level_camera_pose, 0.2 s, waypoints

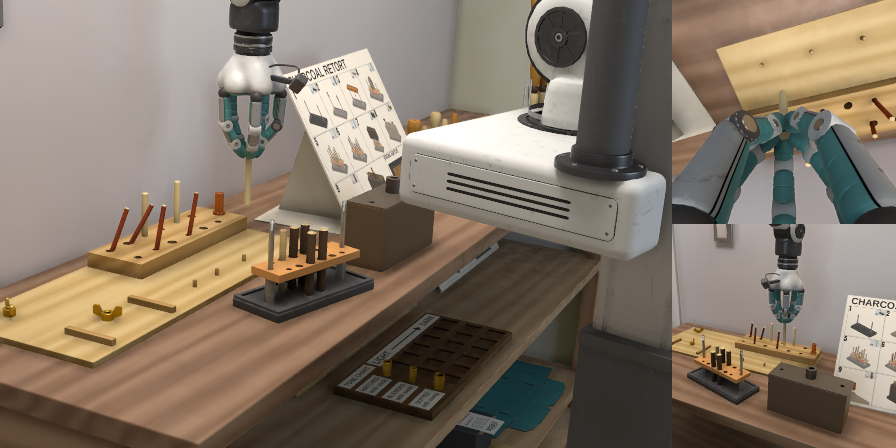R -113 403 1716, 0 100 1, -100 0 8, 5, tips 0 -10 147, 10 -3 147, 6 9 147, -6 9 148, -10 -3 147. Base. Camera 580, 2 29 96, 100 -6 0
R472601679500600501400500508005t500500500i500500500m500500500r500500500l500500500 B500500500

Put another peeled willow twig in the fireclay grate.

R479598669500600500402500517000t500510494i485505491m491486490r510486490l513504492
